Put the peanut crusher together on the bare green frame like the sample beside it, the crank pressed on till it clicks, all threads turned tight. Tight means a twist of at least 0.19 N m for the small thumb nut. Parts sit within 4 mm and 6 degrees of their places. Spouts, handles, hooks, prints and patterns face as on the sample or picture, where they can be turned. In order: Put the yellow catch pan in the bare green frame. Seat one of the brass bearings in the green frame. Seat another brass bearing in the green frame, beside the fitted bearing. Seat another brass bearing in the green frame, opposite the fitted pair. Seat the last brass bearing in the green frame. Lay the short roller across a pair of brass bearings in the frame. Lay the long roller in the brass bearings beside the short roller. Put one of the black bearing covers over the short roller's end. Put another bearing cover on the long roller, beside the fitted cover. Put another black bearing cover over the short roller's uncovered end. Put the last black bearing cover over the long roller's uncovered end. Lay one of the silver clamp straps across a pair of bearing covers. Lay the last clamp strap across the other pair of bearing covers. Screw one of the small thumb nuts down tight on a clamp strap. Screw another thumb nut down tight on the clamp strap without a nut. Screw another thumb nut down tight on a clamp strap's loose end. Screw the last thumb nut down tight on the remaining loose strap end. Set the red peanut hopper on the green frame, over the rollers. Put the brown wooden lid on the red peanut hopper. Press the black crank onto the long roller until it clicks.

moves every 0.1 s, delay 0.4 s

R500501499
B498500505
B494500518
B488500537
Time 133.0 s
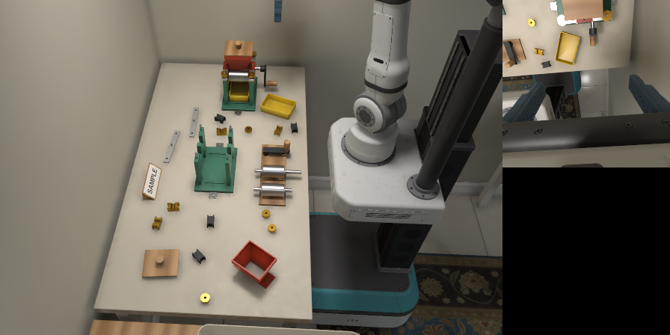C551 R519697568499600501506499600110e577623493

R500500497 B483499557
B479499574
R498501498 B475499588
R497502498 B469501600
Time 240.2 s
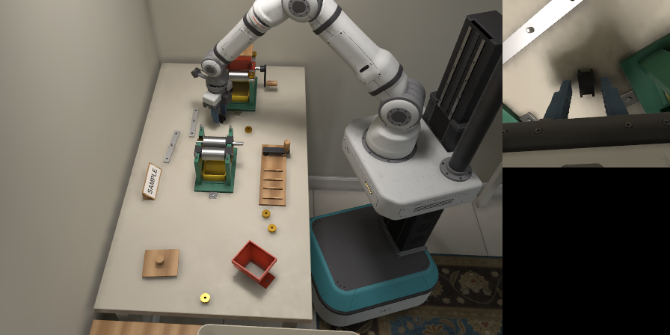C551 R471781536500600500551500586038e532656511

hold
hold
hold
R499501499500500500492
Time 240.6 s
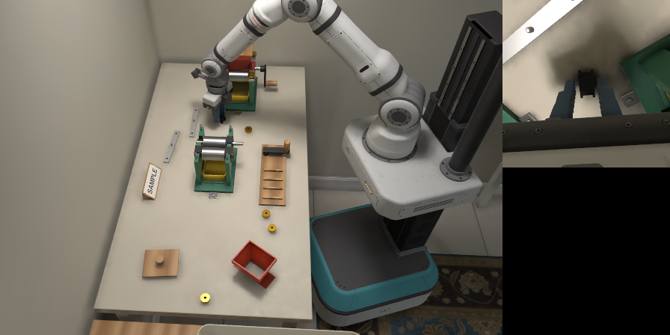C551 R471781536500600500551500586019e532656511

hold
hold
hold
hold
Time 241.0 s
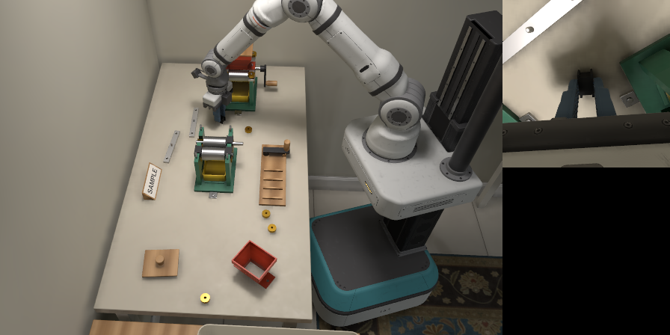C551 R471781536500600500551500586019e532656511

hold
R500494498500502499500
R499485497500505499500
R498472493500511500500
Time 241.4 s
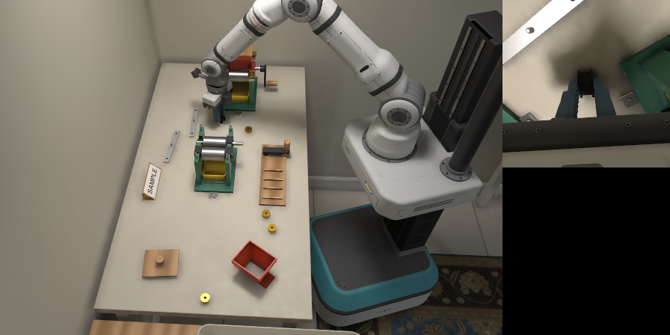C551 R471781536500600500551500586019e532656511

R497461488500517500500
R495453477501522500500
R492450466501525499500
R489453457500527499500
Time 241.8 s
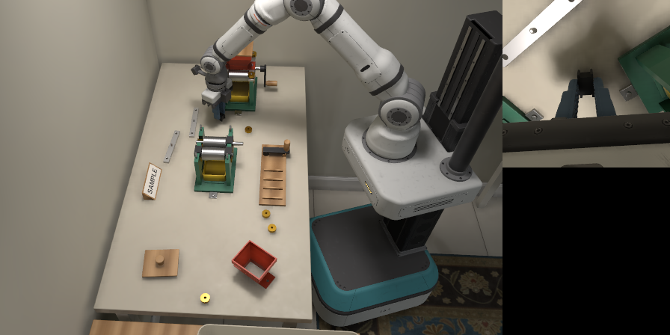C551 R470774535500600500558500581019e535653509

R487459452500528500500
R487467447500527500500
R487474442500527500500
R486486442500526500500
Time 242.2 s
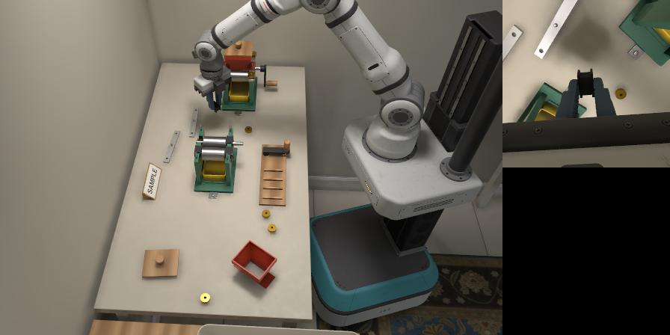C551 R467753522500600500583500556019e542644500

R487498446500524500500
R490512460500519500500
R494520475500515500500
R497518489500509500500
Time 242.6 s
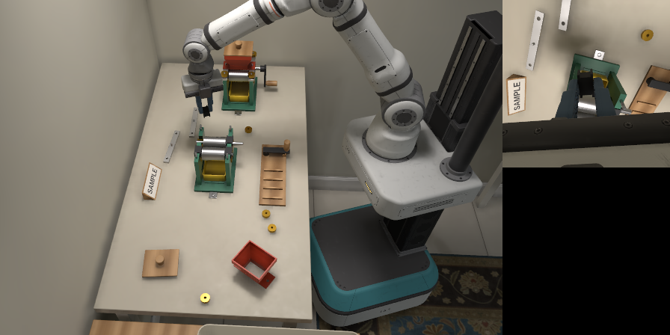C551 R462741499500600500598500519019e544641489

R499511496500505500500
R500507498
R499505498500501500500
hold
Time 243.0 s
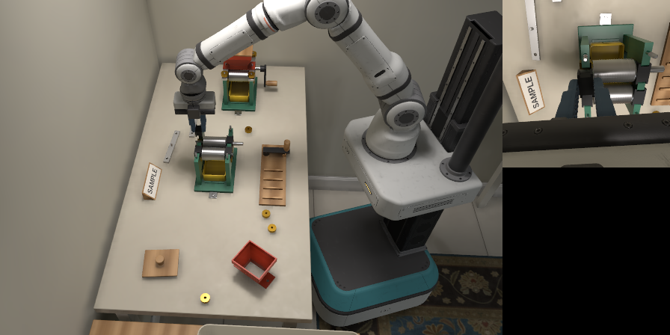C551 R459747487500600500600500496019e541644484

hold
R500501500
hold
hold
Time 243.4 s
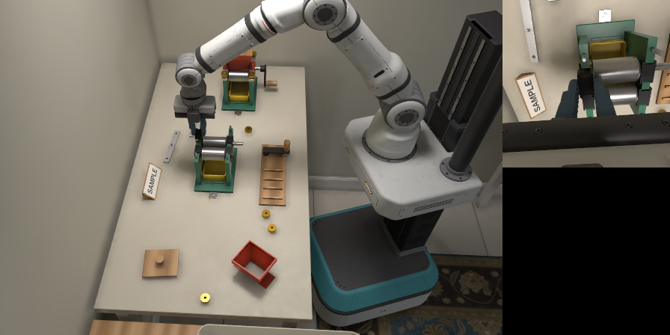C551 R459749486500600500600500494019e540645484

hold
R499505497
R499508496
R499510497500501500500
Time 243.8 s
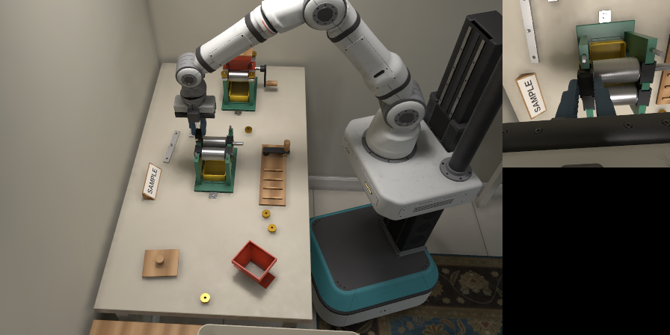C551 R459748487500600500600500494019e540644484

R500510498
R500510499
R500509499
hold
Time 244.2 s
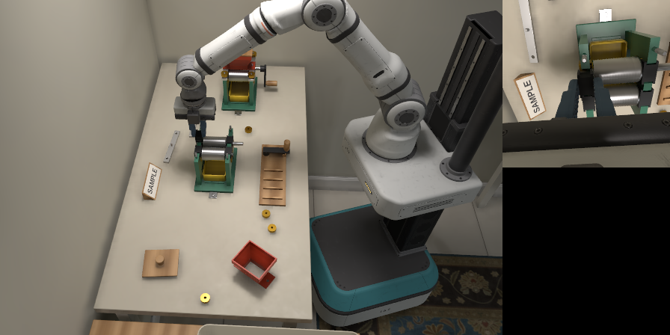C551 R459751486500600500600500494019e539645484

hold
hold
R499501499500500500510
R499501499500500500508
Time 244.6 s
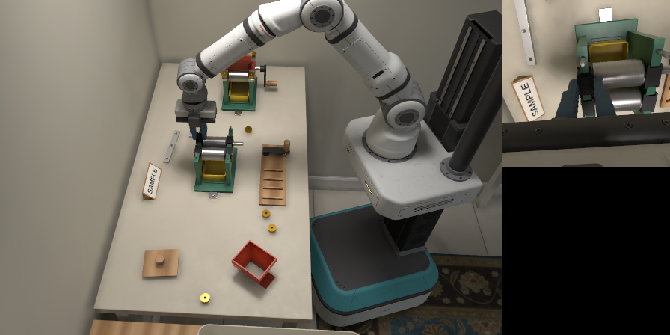C551 R459753486500600500600500494019e538646484

hold
hold
R500500498500500500509
R500495498
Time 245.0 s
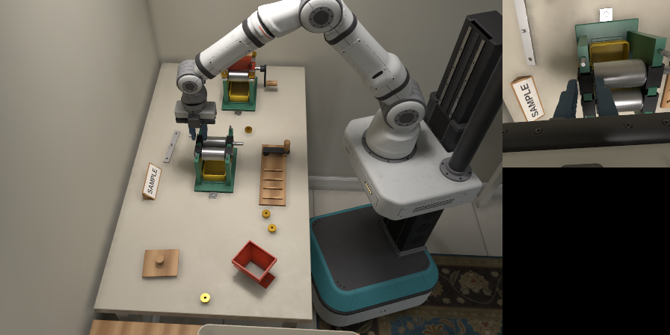C551 R459753486500600500600500494027e538646484

R498488499
R492482504500501500500
R485481509500502500500
R472492517500503500500
